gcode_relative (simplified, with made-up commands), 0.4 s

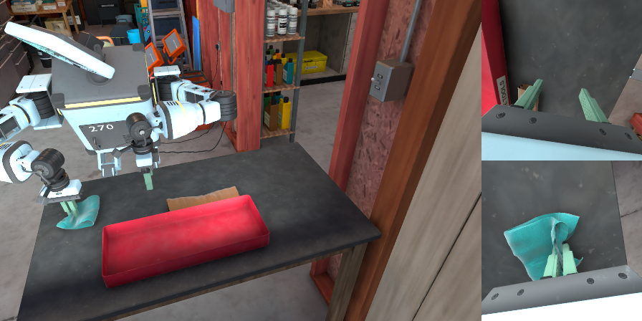R 489 -138 15, 1 7 -100, -12 -99 -7, 6. L 464 127 88, 0 0 -100, -100 1 0, 72. Base. Camera 1412 212 782, -80 21 -57, 25 97 0

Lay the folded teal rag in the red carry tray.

T1 G91 G1 X2.2 Y16.3 Z40.8 A0.1 B-0.1 C-0.1 S2.7
